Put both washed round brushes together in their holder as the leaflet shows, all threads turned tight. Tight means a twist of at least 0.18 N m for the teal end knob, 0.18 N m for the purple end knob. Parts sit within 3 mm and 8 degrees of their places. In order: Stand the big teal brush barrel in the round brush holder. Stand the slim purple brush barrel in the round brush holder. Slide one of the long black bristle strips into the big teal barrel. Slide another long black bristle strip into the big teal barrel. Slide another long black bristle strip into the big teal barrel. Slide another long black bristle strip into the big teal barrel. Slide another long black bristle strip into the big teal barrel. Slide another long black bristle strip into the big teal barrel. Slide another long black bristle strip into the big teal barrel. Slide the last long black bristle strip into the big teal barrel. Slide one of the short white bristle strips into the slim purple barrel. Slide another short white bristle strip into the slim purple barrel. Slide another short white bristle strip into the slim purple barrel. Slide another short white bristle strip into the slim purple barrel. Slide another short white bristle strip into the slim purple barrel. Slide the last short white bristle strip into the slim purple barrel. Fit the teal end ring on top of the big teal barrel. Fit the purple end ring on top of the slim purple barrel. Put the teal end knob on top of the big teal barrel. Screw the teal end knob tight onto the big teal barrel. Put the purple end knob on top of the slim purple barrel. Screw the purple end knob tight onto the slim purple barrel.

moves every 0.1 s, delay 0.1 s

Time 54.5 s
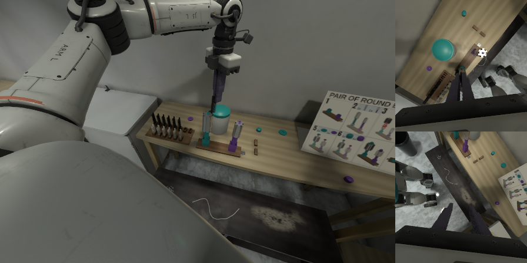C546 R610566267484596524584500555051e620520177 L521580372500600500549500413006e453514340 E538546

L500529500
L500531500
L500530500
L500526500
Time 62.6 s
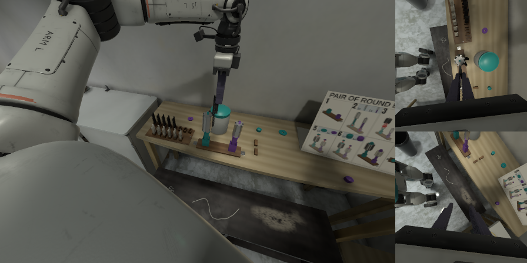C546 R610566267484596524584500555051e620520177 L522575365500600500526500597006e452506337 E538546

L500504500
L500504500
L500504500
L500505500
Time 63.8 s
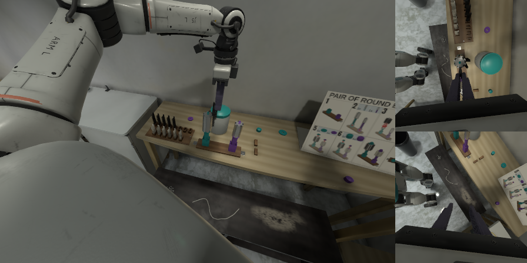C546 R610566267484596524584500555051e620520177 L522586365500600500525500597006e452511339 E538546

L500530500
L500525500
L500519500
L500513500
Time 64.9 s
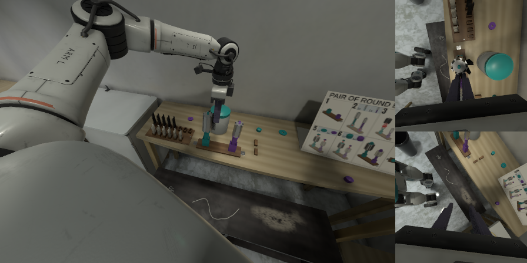C546 R610566267484596524584500555051e620520177 L522599365500600500525500597006e452516341 E538546

hold
hold
hold
L500494500
L500483500
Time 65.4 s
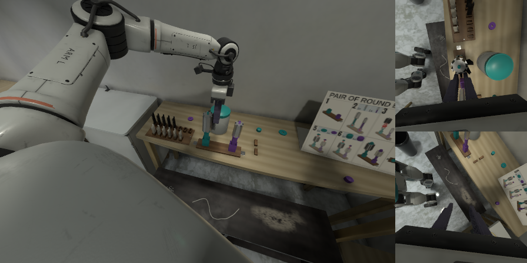C546 R610566267484596524584500555051e620520177 L522599365500600500525500597015e452516341 E538546

L496472503500503500500
L488466507500508500500
L475472514499518500504
L459488522499530501500e470501498
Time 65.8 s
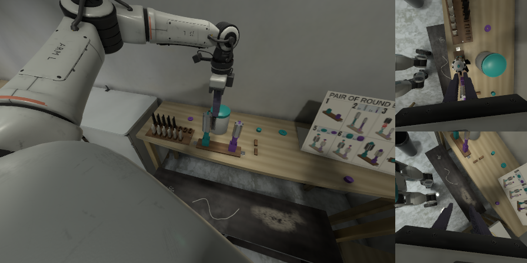C546 R610566267484596524584500555051e620520177 L518587367501600501534499594015e446512339 E538546

L449504528500537501506e464509499
L447514530500540500500e464515499
L449522528500541500500
L452529527501541500500
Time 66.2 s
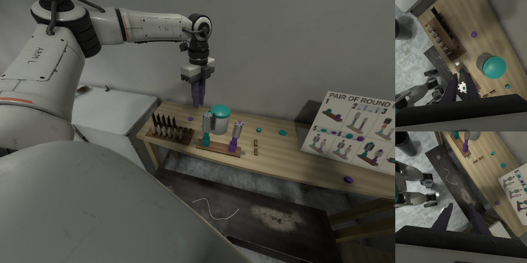C546 R610566267484596524584500555051e620521177 L497589379500600500578500562021e431518339 E538546

L455533526501540500500
L456536525500540501500
L459537523500538501500
L464538520501534500500
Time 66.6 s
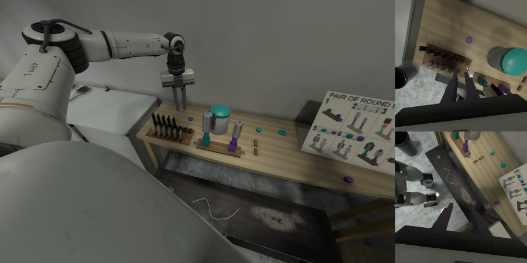C546 R610566267484596524584500555051e620521177 L477604390500600499600500507021e423527338 E538546

L474534514501526500500
L487528507501516500500
L496518503501507500500
L499508501
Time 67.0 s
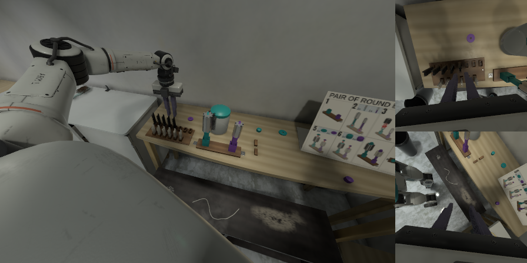C546 R610566266484596524584500555051e620521177 L468618395500600500597500474021e422532338 E538546

hold
L501500499500500500500
hold
L500503500
L500509500
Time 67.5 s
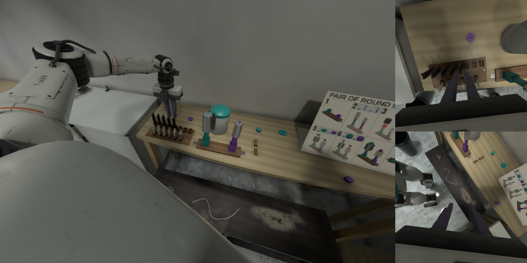C546 R610566267484596524584500555051e620521177 L468619395500600500596500473021e422532338 E538546

L500515500e504500501
L500517500e506502503
L500515500
L499514500
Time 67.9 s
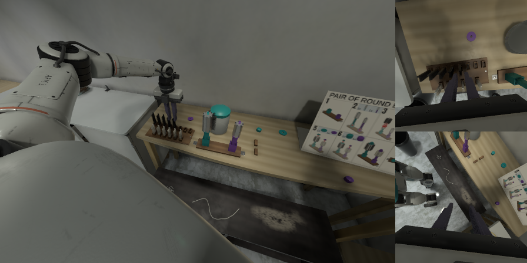C546 R610566267484596524584500555051e620520177 L467625395500600500596500473021e424534339 E538546

L500509500
L501504500
hold
hold
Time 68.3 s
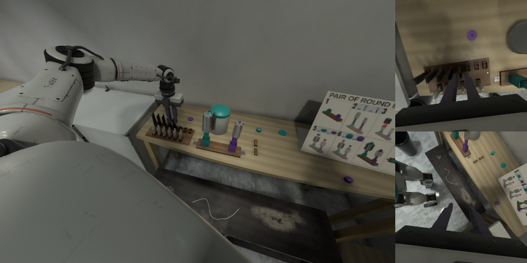C546 R610567267484596524584500555051e620521177 L467629395500600500596500473021e424535339 E538546

L499500500500500500479
hold
hold
hold
hold
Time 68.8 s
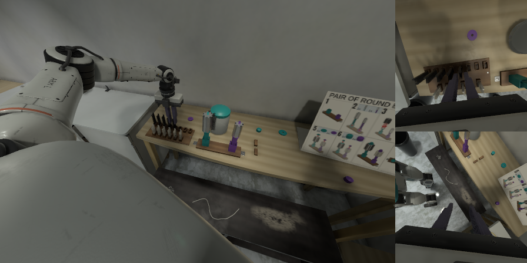C546 R610567267484596524584500555051e620521177 L467629395500600500596500473006e424535339 E538546

hold
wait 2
L501489500
L501477500
L503464498500499500500
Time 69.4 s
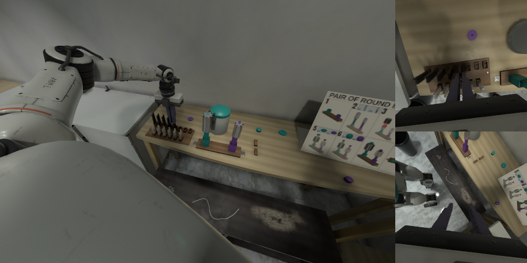C546 R610567266484596524584500555051e620521177 L467626395500600500596500473006e423533339 E538546

L506457495500497500500
L514453489500493500500
L523454483499488501500
L529455479499485501500
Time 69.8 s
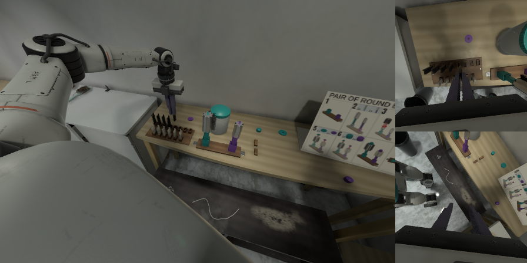C546 R610566267484596524584500555051e620521177 L472607392501600501598500481006e421527337 E538546

L532456477499484500500e510480500
L533456476499484500500e513478500
L533456476499484500500e516478500
L533458476499484500500
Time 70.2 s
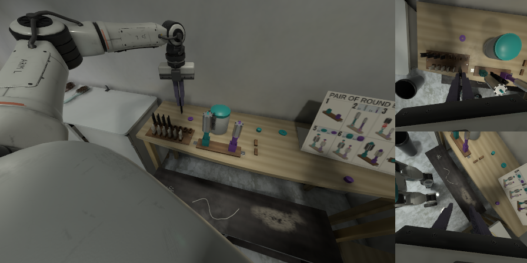C546 R610566267484596524584500555051e620521177 L486587382500600501600500505006e426518337 E538546

L535461475500483500500
L540471472500482500500
L543482468499482500500
L543494468499484500500
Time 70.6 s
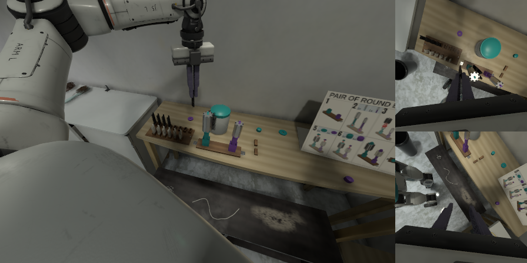C546 R610566267484596524584500555051e620520177 L502572370500600501595500531006e436510337 E538546

L539503472500486499500e526490500
L527510480500490499500
L514512489500494499500
L506509496
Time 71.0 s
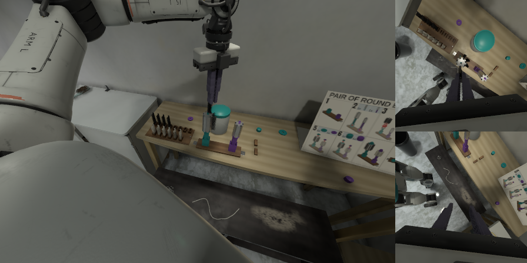C546 R610566267484596524584500555051e620520178 L516574359499600501588500548006e444507337 E538546

hold
hold
hold
hold
L499502500
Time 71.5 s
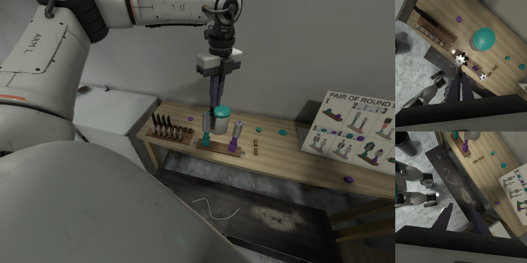C546 R610566267484596524584500555051e620520177 L517575358500600500587500549006e445508337 E538546

L500504500500501500500
L500505501
L500505501500501500500
L500505500
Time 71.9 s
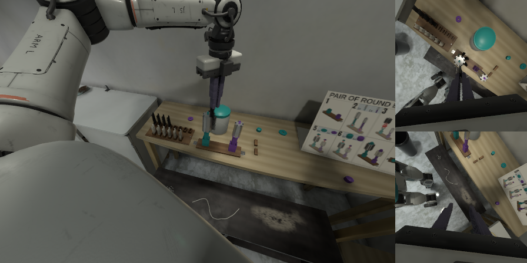C546 R610566267484596524584500555051e620520177 L517577359500600500588500548006e445508338 E538546

L500505500500501500500
hold
hold
hold
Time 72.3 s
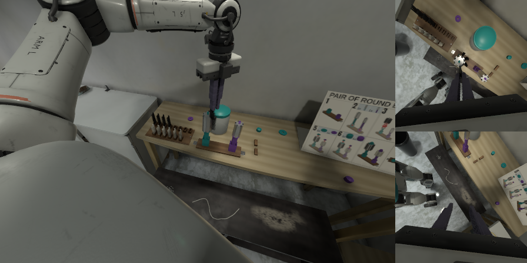C546 R610566267484596524584500555051e620520177 L517578359500600500588500547006e445509338 E538546

L500510500
L500522500
L500530500
L500532500
